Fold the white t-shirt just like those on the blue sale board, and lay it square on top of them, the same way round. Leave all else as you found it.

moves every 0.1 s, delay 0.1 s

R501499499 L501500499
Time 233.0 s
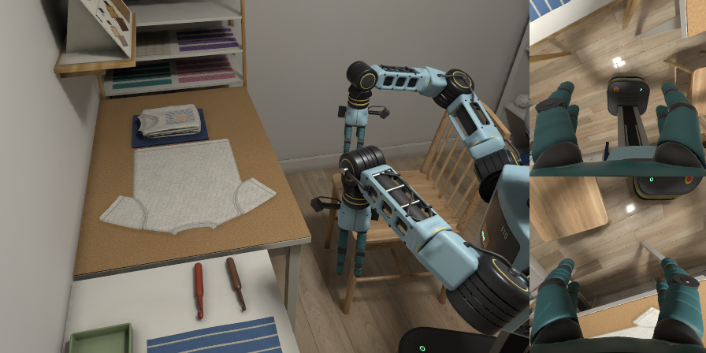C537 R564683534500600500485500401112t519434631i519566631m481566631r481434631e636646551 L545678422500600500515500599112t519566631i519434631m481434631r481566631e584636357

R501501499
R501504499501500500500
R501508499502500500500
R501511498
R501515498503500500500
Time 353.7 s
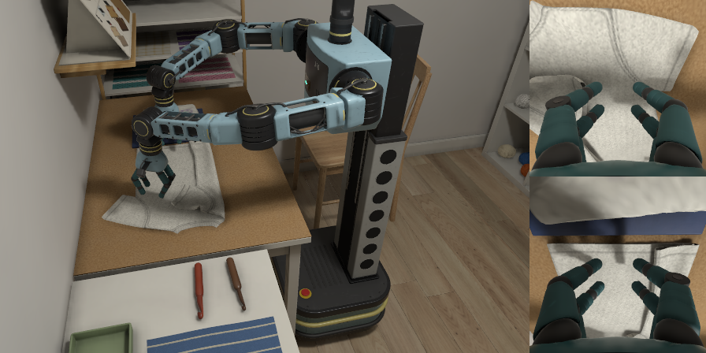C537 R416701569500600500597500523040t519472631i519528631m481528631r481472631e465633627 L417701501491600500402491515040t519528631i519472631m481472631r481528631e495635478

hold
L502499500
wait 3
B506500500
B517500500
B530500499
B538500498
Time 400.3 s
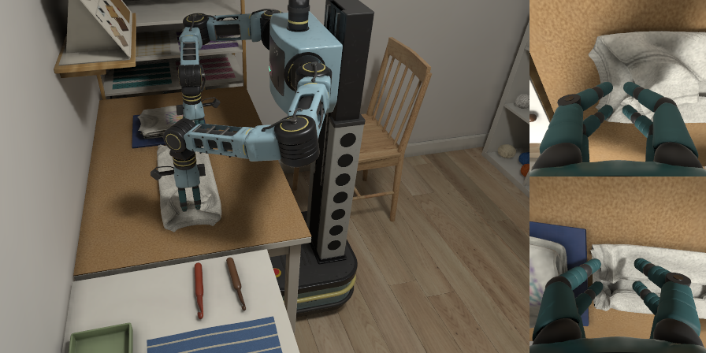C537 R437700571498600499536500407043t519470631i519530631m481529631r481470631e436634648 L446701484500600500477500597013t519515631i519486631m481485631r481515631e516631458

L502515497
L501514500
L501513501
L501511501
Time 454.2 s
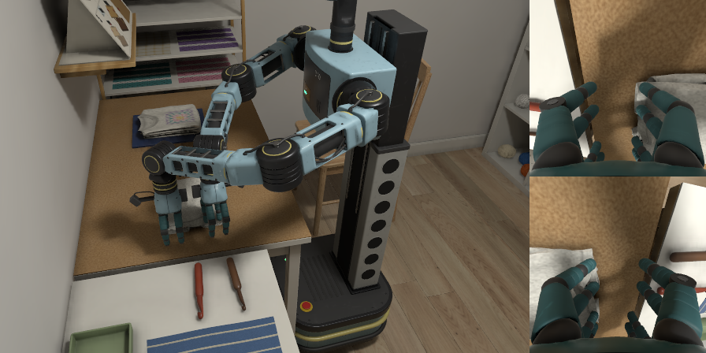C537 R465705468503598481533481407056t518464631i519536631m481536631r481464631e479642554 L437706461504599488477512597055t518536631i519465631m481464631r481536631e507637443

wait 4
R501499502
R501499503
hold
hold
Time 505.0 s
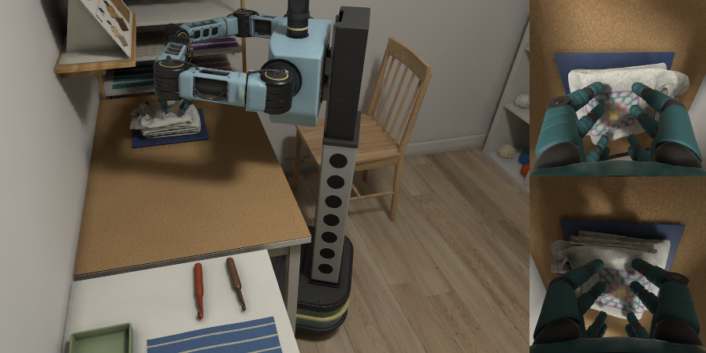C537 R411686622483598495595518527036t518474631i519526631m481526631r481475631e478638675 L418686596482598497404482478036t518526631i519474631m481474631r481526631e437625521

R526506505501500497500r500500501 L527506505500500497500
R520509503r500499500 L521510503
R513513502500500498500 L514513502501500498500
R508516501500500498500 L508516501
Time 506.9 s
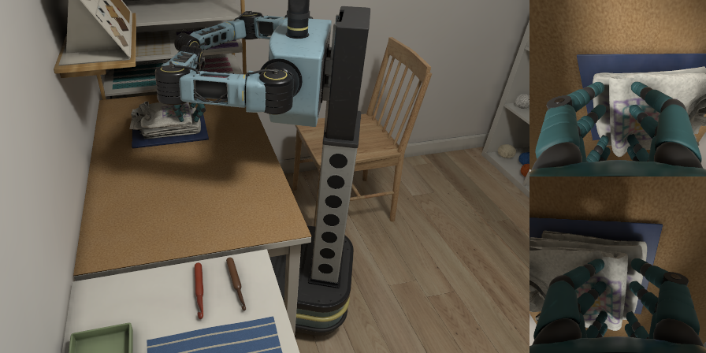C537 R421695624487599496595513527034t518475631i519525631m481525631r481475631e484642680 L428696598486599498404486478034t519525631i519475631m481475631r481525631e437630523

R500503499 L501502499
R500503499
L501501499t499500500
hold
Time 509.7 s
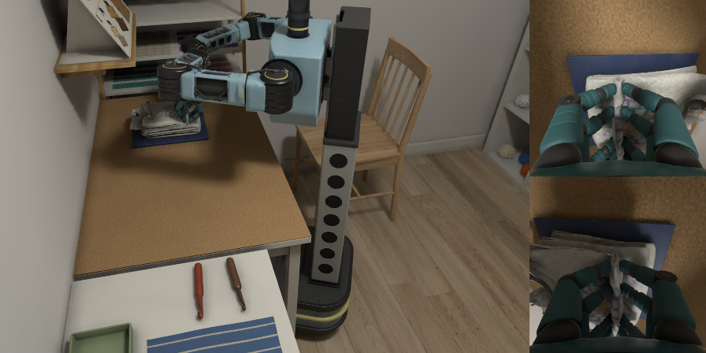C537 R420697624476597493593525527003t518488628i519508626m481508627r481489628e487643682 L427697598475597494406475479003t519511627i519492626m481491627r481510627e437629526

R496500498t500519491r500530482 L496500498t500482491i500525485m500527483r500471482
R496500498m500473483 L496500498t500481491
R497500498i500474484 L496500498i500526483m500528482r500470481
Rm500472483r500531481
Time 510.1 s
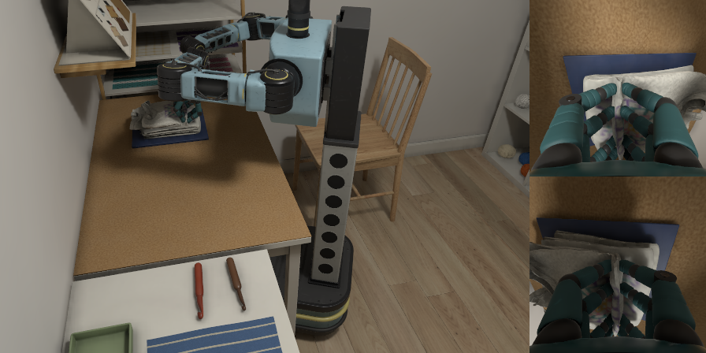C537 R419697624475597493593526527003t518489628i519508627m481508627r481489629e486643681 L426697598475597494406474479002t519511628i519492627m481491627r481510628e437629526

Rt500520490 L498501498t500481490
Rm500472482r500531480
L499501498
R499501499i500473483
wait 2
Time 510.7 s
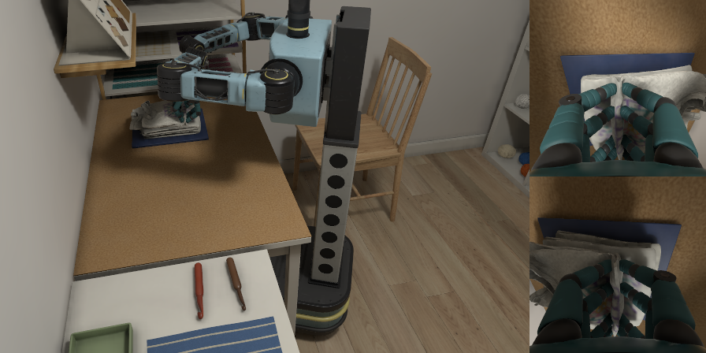C537 R418697623475597493593526527003t518489629i519508627m481508628r481489629e486643681 L425697597475597494406474479002t519511628i519492627m481491628r481510628e437629525

hold
Rm500471481
L500502498
hold
R500501499
L500501499
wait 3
R500500499 L500500498
R501499499500500499500 L501499499500500499500
R503496500501500498500 L503497499500500498500
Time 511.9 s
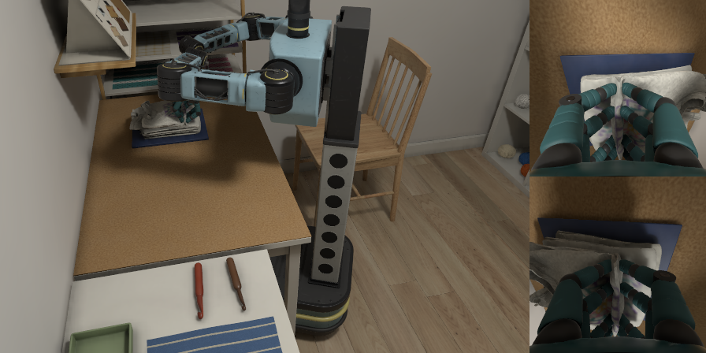C537 R418697623475597493593526527003t518489629i519508627m481508628r481489629e486643681 L425697597475597494406474479002t519511628i519492627m481491628r481510628e437629525

R505494500501500497500 L505495500501500497500
R507493501501500496500 L507494500501500496500
R509493501501500495500 L509494500501499495500
R510494502501500495500 L510495501501500495500
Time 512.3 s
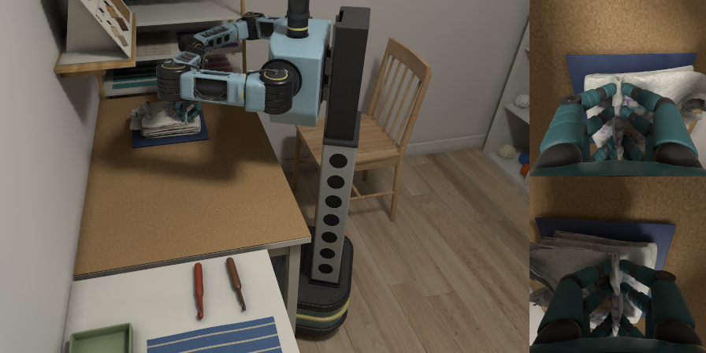C537 R419696624478597493594523527002t518489629i519507627m481508628r481489629e486643681 L426696598478597495405477478002t519511628i519492627m481491628r481509628e437629525

R510495502502500495500 L510496502501500494500
R510496502502500495500 L510497502502500494500
R510497501502500494500 L510498502502500494500
R510498501501500494500 L510498502502500494500
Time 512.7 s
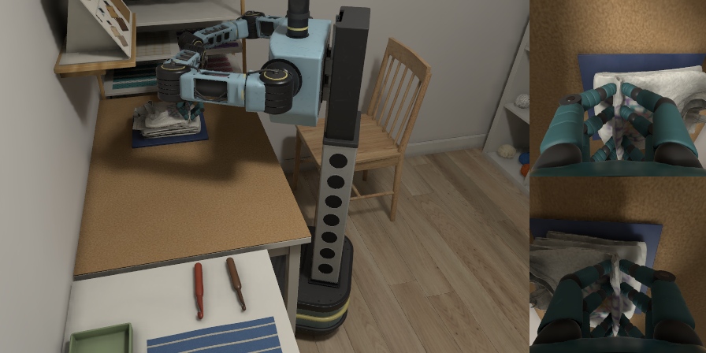C537 R422695625484599495595517527002t518489629i519508627m481508628r481489629e486642681 L429695598484599496404483478002t519510628i519492627m481491628r481509628e437629525

R510499502501500494500 L511499502501500495500
R511499502501500494500 L511499502501500494500
R511499502502500494500 L511500501501500495500m500529481
R510499502502500495500 L510500501502500495500i500527483
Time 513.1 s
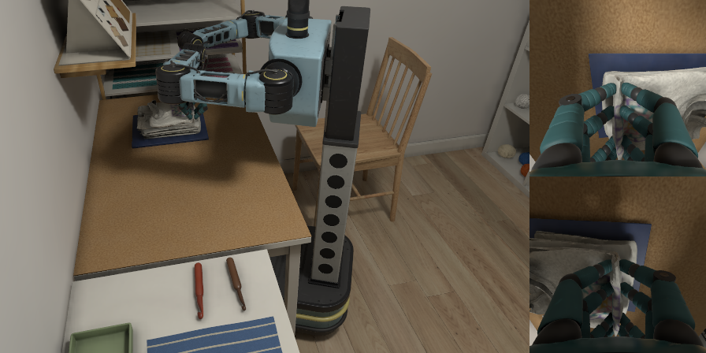C537 R426694626490599496596511527002t518489629i519508627m481509628r481489629e486641681 L432694599490599498403489477002t519510628i519492627m481491628r481509628e437630525

R509499501501500495500r500532480 L509500501502500495500
hold
R505500500501500498500 L505499500
Ri500472482
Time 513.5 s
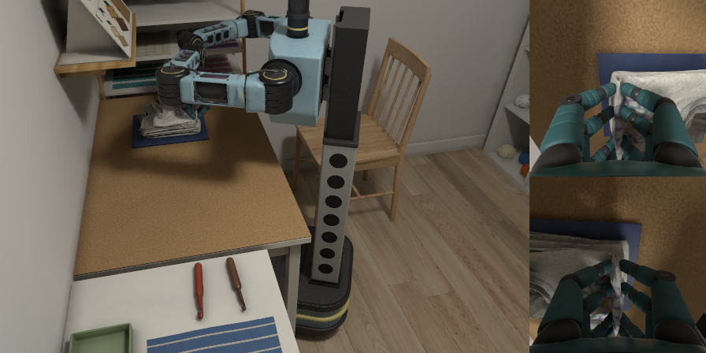C537 R428694626495600497596506527002t518489629i519508628m481509628r481490629e485641681 L435694600494600499403494477002t519510628i519492627m481491628r481509628e437631524

R502500499501500499500t500520489r500531479
hold
R501499499
hold
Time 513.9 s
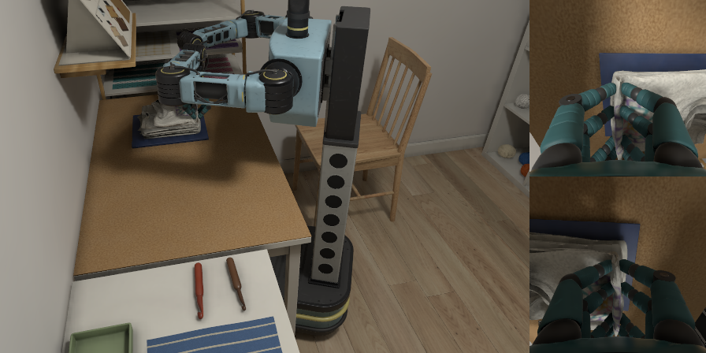C537 R428694626496600498596505527002t518489629i519508628m481509628r481490629e485641681 L435694600495600499403495477002t519510628i519492627m481491628r481509628e437631524

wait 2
R502500500 L502500499
R503501500 L503501500
R504501501499500501500 L504502500
R504501500
R504500500t501518490i500475484m500473483r500528482 L503501500t500483492i500525485m500527484r500473483
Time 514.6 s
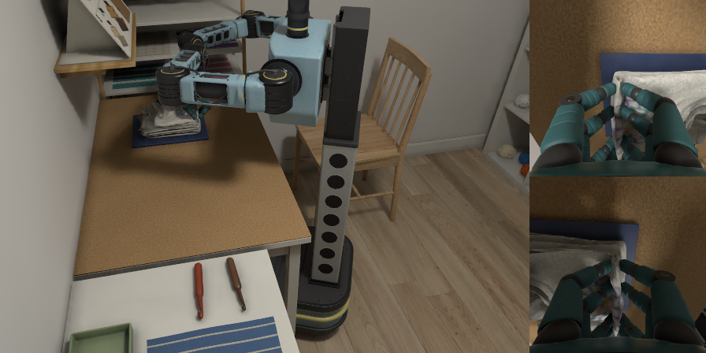C537 R429695626496600498596505527002t518489629i519508628m481509628r481490629e486641681 L436695600495600499403495477002t519510628i519492627m481491628r481509628e437631525

Rt501514494i500481490m500478489r500523488 Lt500486494i500520489m500522488r500477487
Rt500512495i500483492m500481491r500520490 Lt500487495i500518491m500520490r500479489
Rt500508497i500489495m500487494r500514493 Lt500492497i500512494m500514493r500485493
Rt500500501i500501500m500499499r500503498 L501499499t500501500i500501500m500502499r500498499
Rt500494502i500509503m500508502r500494502 Lt500507502i500492503m500492502r500507502
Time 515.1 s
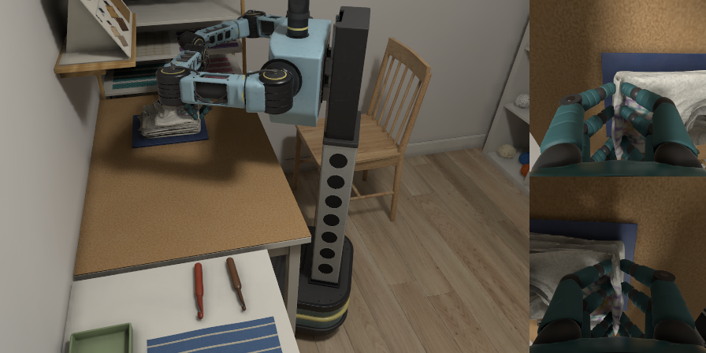C537 R430695627495600497596506527004t518488629i519508628m481509629r481489630e487641682 L436695601495600499403495477003t519510629i519491628m481491629r481510629e437631525

Rt500493502i500510503m500509502r500493502 Lt500508502i500490503m500491502r500509502
Rt500494501i500509502m500509502r500493501 Lt499508502i500490502m500491502r500509502
Ri500504501m500505501 Lt500503501i500495501m500495501r500505501
Rt500499500i500501500m500501500r500499500 Lm500499501r500501501
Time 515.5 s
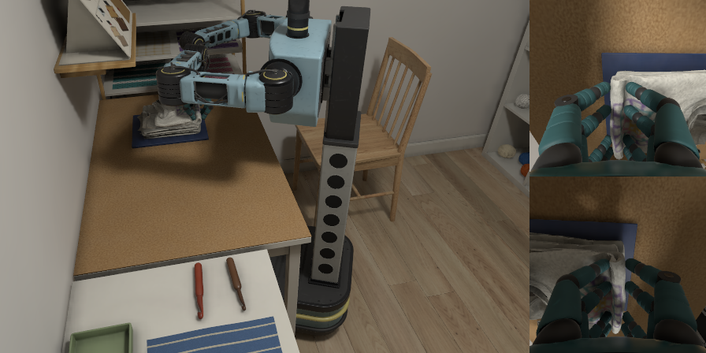C537 R430695627495600497596506527020t518482631i519518631m481518631r481482631e487641682 L436695601495600499403495477021t519519631i519482631m481482631r481518631e437631525

Rt500497500i500503500m500503500r500496500 Lt500503500i500497500m500497500r500503500
Rr500497500
hold
Lt500501500
R501499499t500498500i500502500m500502500r500498500 L501499499t500502500i500498500m500498500r500503500
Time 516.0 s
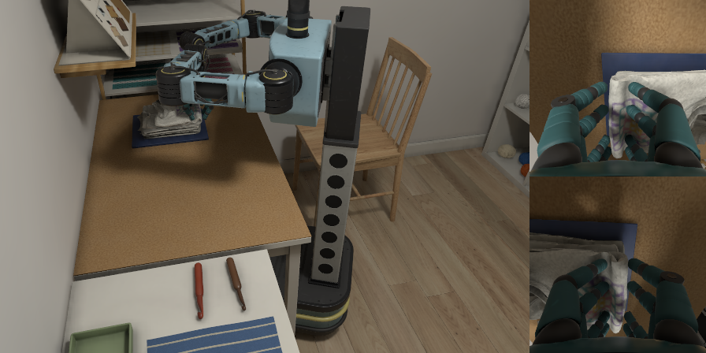C537 R430695627495600497596506527027t518478631i519521631m481522631r481479631e487641682 L436695601495600499403495477027t519522631i519479631m481479631r481521631e437631525

R501494499r500498500 L501494499
R500488499500500501500t500497500i500503500m500503500r500497500 L500488499t500503500i500497500m500497500r500503500
R499480499m500502500r500497500 L499480498500500501500
R497475499t500498500i500502500m500502500r500497500 L497476498t500502500i500498500m500498500r500502500
R494476498500500501500 L495476497500501502500
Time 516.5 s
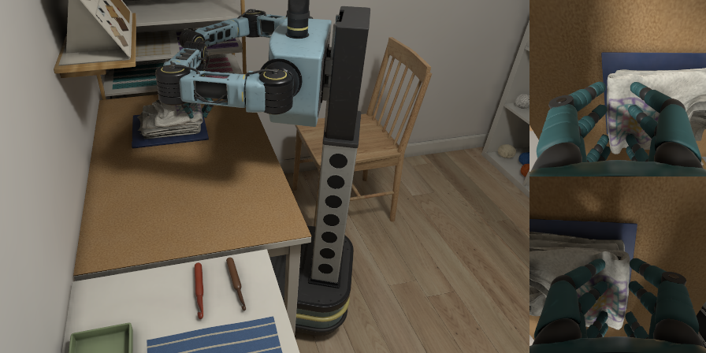C537 R430692627494600497596506527032t518476631i519524631m481524631r481476631e487640682 L436692600494600499403494477032t519524631i519476631m481476631r481524631e437630525

R491480496500500501500t500499500i500502500m500502500r500498500 L491480497t500501500i500498500m500498500r500502500
R485484495m500501500r500499500 L484484495
R478487494500500502500t500499500m500501500r500499500 L478487494499500501500t500501500
R472489492m500501500 L472490492t500501500r500501500
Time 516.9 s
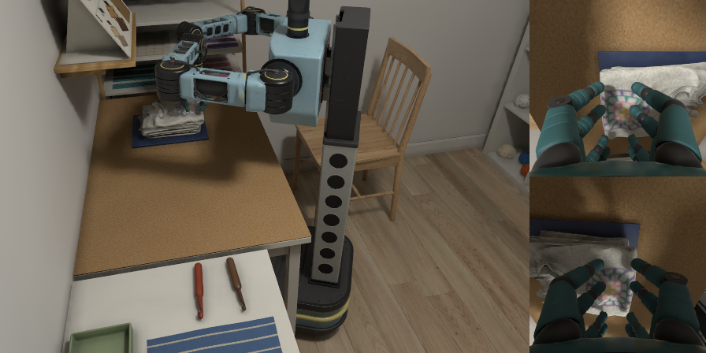C537 R427685626493600497596507527035t518474631i519526631m481526631r481474631e485638681 L434686600493600499403493478035t519526631i519474631m481474631r481526631e437627524

R469491491t500498500i500501500r500499500 L469492491t500501500i500499500m500499500r500501500
R469494491500500502500t500499500m500501500 L469495491500500502500t500501500
R470497492t500499500i500501500m500501500r500499500 L470497491t500501500i500499500m500499500r500501500
R472499492500500503500 L471498492500500503500
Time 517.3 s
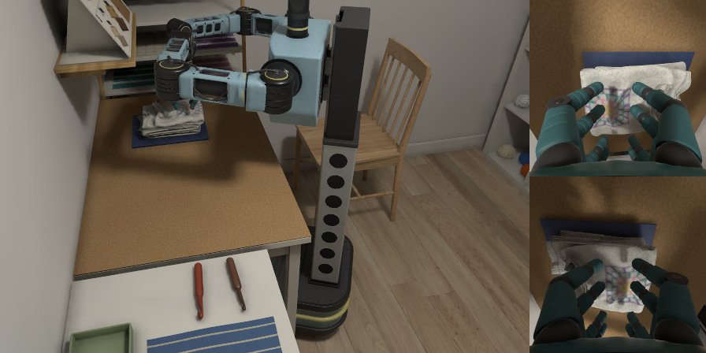C537 R418683624493600497596508527038t518473631i519527631m481527631r481473631e479637676 L424683598492600498403492478037t519527631i519473631m481473631r481527631e437626522

R472500493499500503500i500501500m500501500r500499500 L472500492499500503500t500501500i500499500m500499500r500501500
R472501493499500504500 L472501492499500503500
R473502493499500504500 L473503493499500503500
R476503493 L476504493500500503500
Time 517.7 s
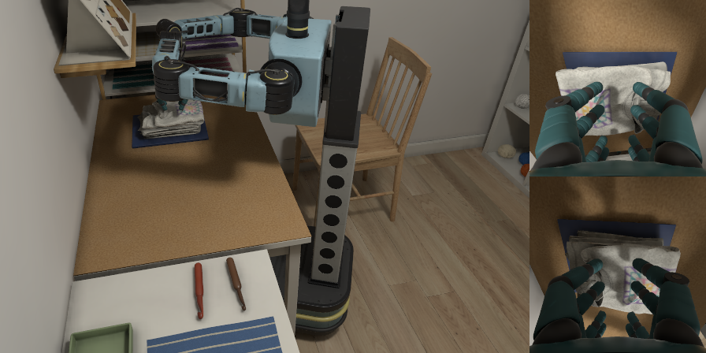C537 R408683622490599496596510527039t518473631i519527631m481527631r481473631e474637670 L415683595490599498403490478039t519528631i519473631m481473631r481527631e437625521

R480504494500500503500 L479504494500500503500
R485503496 L485503495
R490502497500500502500 L490502497
R495501498 L495501498
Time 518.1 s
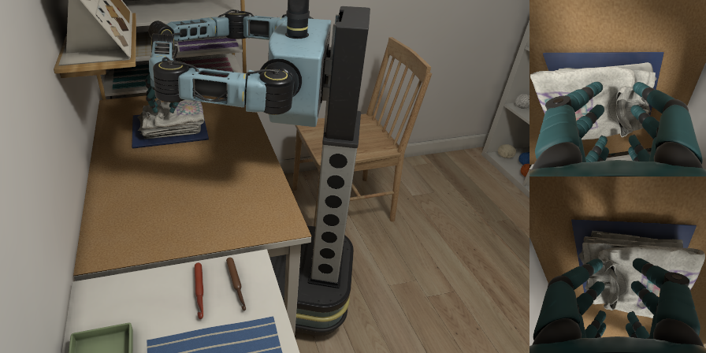C537 R401684620488599495595513527039t518473631i519528631m481528631r481472631e471637666 L408684593488599498403487478039t519528631i519472631m481472631r481528631e437626521

hold
hold
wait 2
L501500499
R501501500 L501502499
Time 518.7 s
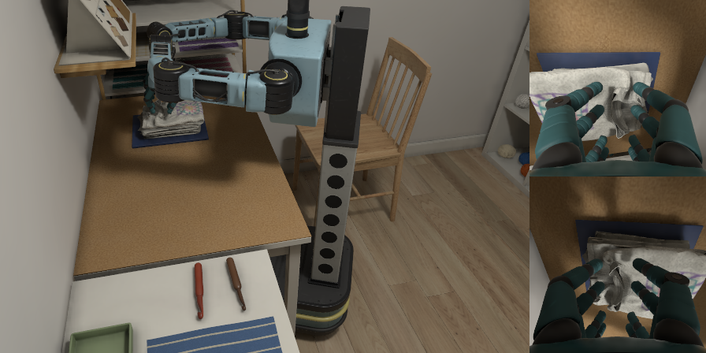C537 R400684619487599495595514527039t518473631i519528631m481528631r481472631e470637665 L406685593487599498403487478039t519528631i519472631m481472631r481528631e437626521

R500503499 L500503499t500499500
R500505499 L500505499
R500507499 L500506500500500501500
R501507499500501501500t500501500i500499500m500499500r500501500 L501507500i500501500m500501500r500499500
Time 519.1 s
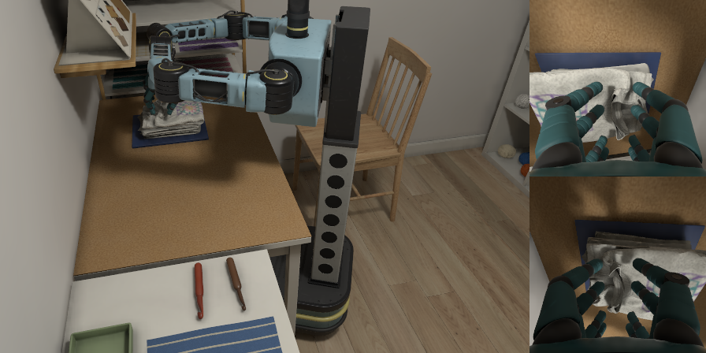C537 R399686619487599495595514527039t518473631i519528631m481528631r481472631e470637665 L406686593487599498403487478039t519527631i519472631m481472631r481528631e437627521

R501507500 L501507499
R501507500 L501507499
R501508499 L500507499
R500508499 L500507499t500499500i500501500
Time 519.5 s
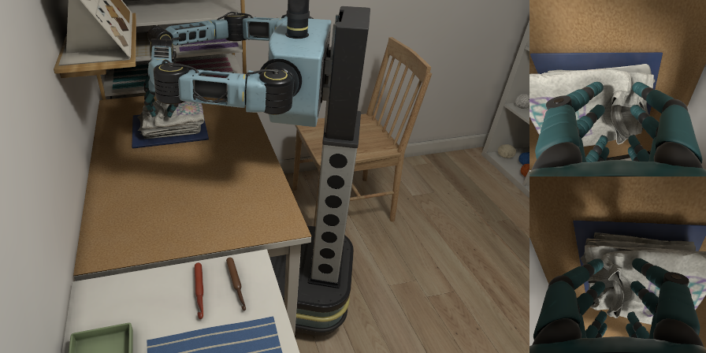C537 R399688619486599495595515526037t518473631i519527631m481527631r481473631e470638665 L406688593486599497403486478038t519527631i519473631m481473631r481527631e437628521

R500508499 L500507499
R500507499 L500507499
R501507499 L500507499
R501507499 L500507499500501501500
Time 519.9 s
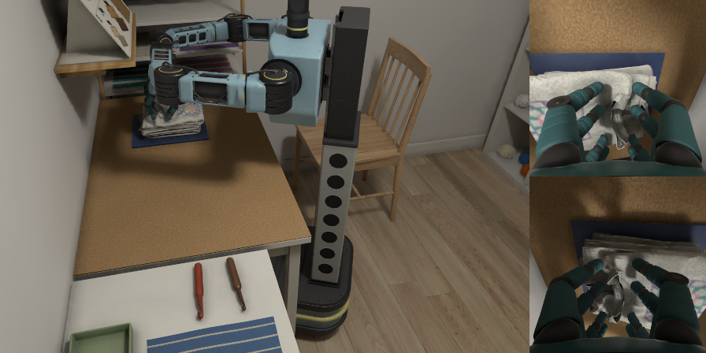C537 R399691619486599495595515526037t518474631i519527631m481527631r481473631e470639665 L406691593486599497403486478036t519526631i519474631m481473631r481527631e436629521

R501506500 L500506499
R501505500 L501505499
L501503499500500500500
hold
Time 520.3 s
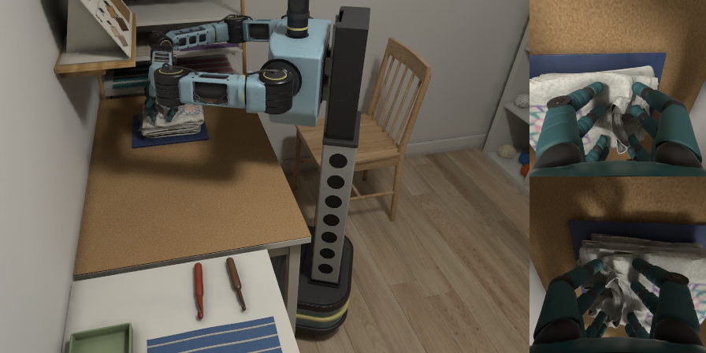C537 R399693619486599495595515526037t518474631i519527631m481527631r481473631e470640664 L405693593486599497403485479036t519526631i519474631m481473631r481527631e436630521

hold
L501500500
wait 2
R500499499500501500500t500501500i500498500m500498500r500501500 L500500499t500499500i500501500m500501500r500499500
R499500498t500509498i500487497m500487497r500512497 L499500499500501501500t500492498i500513497m500512497r500487497
R498500498500501501500t500518494i500473490m500473490r500526491 L498500498t500482494i500527490m500526491r500474491
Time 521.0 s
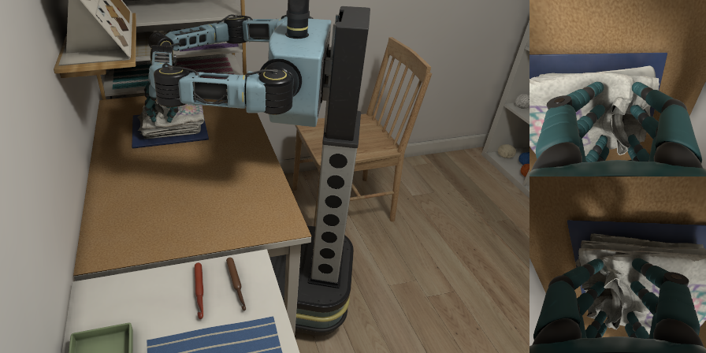C537 R399693619486599495595515526037t518474631i519526631m481526631r481473631e470641664 L405693593486599497403486479036t519526631i519474631m481473631r481527631e437630522

R497500498t500526489i500463481m500463481r500537482 L498500498500500502500t500474489i500538481m500537481r500463481
R498500499500500502500t500522490i500468482m500468482r500532483 L498499498500500502500t500477490i500532482m500532482r500468482
R498500499500500502500t500513495i500483491m500478488r500522488 L498500499t500485494i500520489m500522488r500478488
R498500499500500502500t500511497i500487495m500480491r500520491 L498499499500500502500t500486495i500518491m500521490r500482491
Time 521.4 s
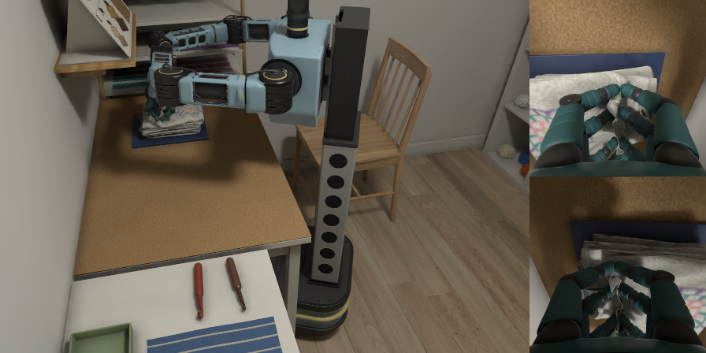C537 R398693619485599495596515525000t518492625i519502623m481508626r481492626e470641664 L404693593484599497403484479000t519510626i519495624m481492625r481506624e436630521

R498500498500500502500t500513495i500485492m500478488r500522488 L498500499t500485494i500520489m500523488r500479489
R498500498500500502500t500515493i500481489m500475485r500525485 L497500499499500502500t500483492i500522486m500525485r500478487
R498500498500500502500t500516492i500480487m500474484r500526484 L497500499499500502500t500482491i500524485m500526483r500477486
R498499498499500502500i500479487m500473483r500527483 L497500498t500481490i500525484m500527482r500475484
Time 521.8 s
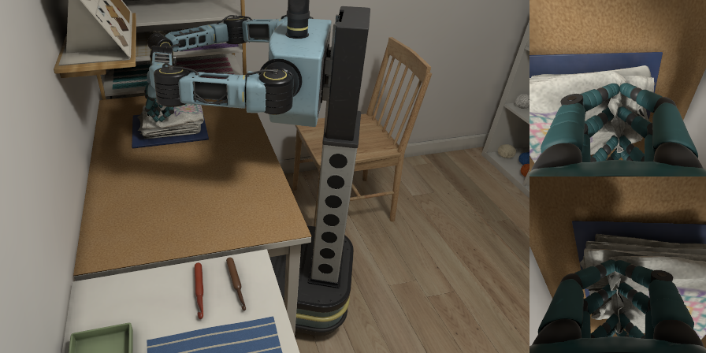C537 R397693619483598495595517525000t518492627i519502625m481507627r481492627e470641664 L403693593483598497404483479000t519510628i519495626m481492628r481506626e437630522

R497499499499500502500t500517491i500478486m500472482r500528482 L498500498500500502500m500528482
R498499499499500502500 L498500498500500502500m500528481
R498500499500500502500i500478485r500529481 L498500499500500502500t500481490i500526483m500529480
R499500499t500518490m500471481 Lm500529480
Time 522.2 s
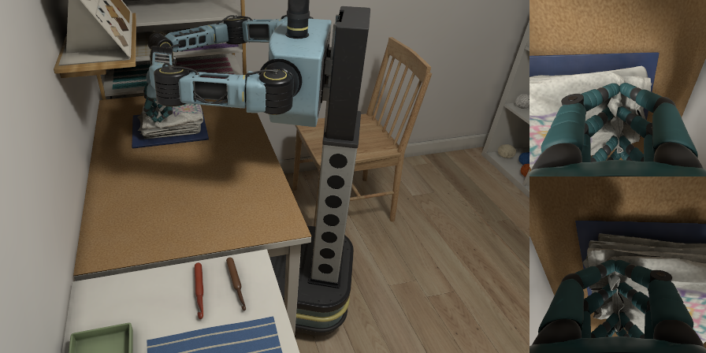C537 R396693618481598495595519525000t518492628i519502625m481507628r481492628e470641664 L402693592481598497404480480000t519509628i519495627m481491629r481505626e437630522

Lr500475484
Ri500477485
Lt500480490
Lr500475483
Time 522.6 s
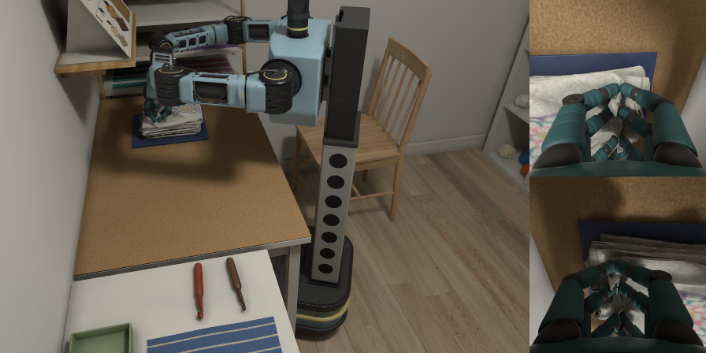C537 R395693618480598495595520525000t518492628i519502626m481507628r481492628e470641664 L402694592480598496404479480000t519509628i519495627m481491629r481505627e437630522

Ri500477484 Lt500480489m500530479
Lt500480489i500527482m500531479r500475483
Rm500471480
hold
Li500527481
hold
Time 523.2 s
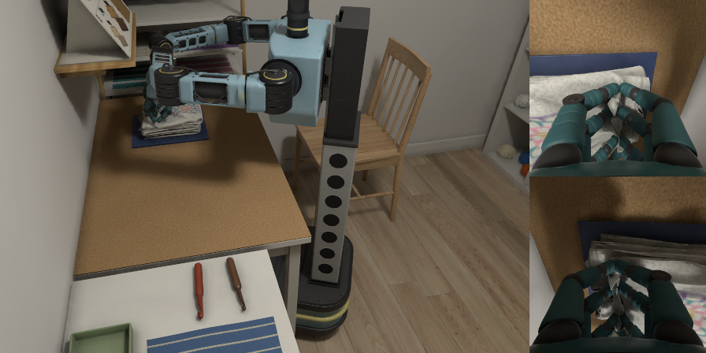C537 R395693618480598495595520525000t518492628i519502626m481507628r481492628e470641664 L402694592480598496404479480000t519509629i519495627m481491629r481504627e437630522

hold
hold
hold
hold
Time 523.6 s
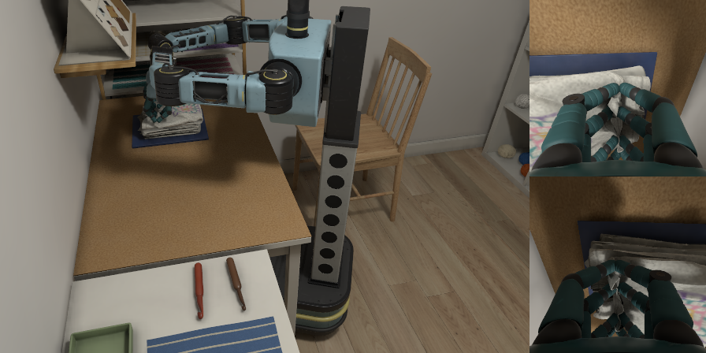C537 R395693618480598495595520525000t518492628i519502626m481507628r481492628e470641664 L402694592480598496404479480000t519509629i519495627m481491630r481504627e437630522

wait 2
R500499499 L501499499500500501500
R499498499500500501500 L500498499
R498496499499500502500 L498496498499500502500
R496495499499500503500 L496495497499500502500
R494495498499500503500 L494495497499499503500
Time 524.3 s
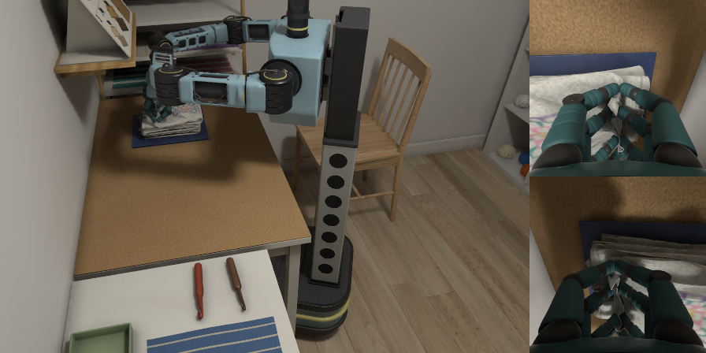C537 R395693618480598494594521525000t518492628i519502626m481507628r481492628e470641664 L401693592479598496404479480000t519509629i519495627m481491630r481504627e437629522

R493496498499500504500 L493496497499499504500
R492498497499499504500 L492498497499499504500
R492499497499499504500 L492499497499500504500
R492500497499500504500 L493500497499500504500
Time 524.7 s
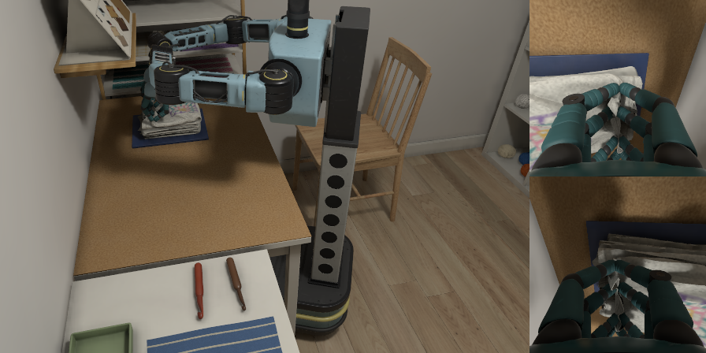C537 R393692618476597493594525525000t518492628i519502626m481507628r481492628e470641664 L399692591476597495405475479000t519509629i519495627m481491630r481504627e437629522

R493500497499500504500 L493500497
R495500498 L495500497500500503500
R496500498 L496500498
Lt500480489
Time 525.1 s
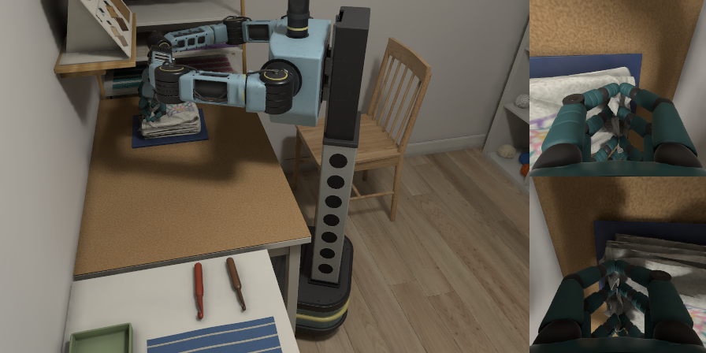C537 R390692617473596492592529525000t518492628i519502626m481507628r481492628e470641663 L396692590472596494406472480000t519509629i519495627m481491630r481504627e437628522

R500499499500500501500
hold
hold
hold
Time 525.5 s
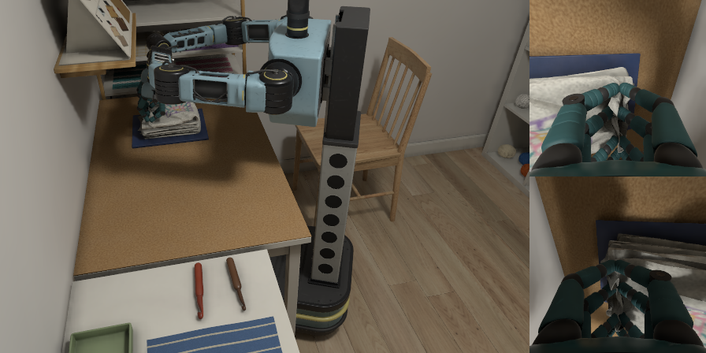C537 R389692617472596492592530525000t518492628i519502626m481507628r481492628e469641663 L396692590471596494407471479000t519509629i519495627m481491630r481504627e437628522

hold
R500500499 L500500498499500501500
R498501498500499501500 L499501498
R496502498 L497502498499499502500
R495503498500499502500 L495503498499500502500
R495504498500500503500 L495504498499500503500
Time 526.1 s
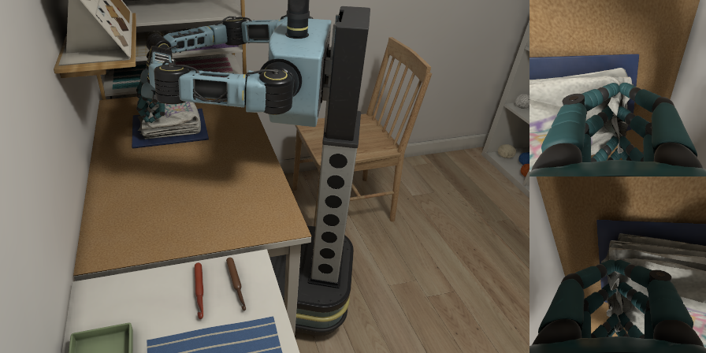C537 R389692616471595491592530526000t518492628i519502626m481507628r481492628e469641662 L395693590470595493407470479000t519509629i519495627m481491630r481504627e437628522

R495504498500500504500 L495504498499500503500
R496504498 L496504498499500503500
R496503498m500471481 L496503498
R497500498499500502500t501513494i500484491m500479488r500522488 L497500498500500502500t500485493i500520489m500524486r500482490
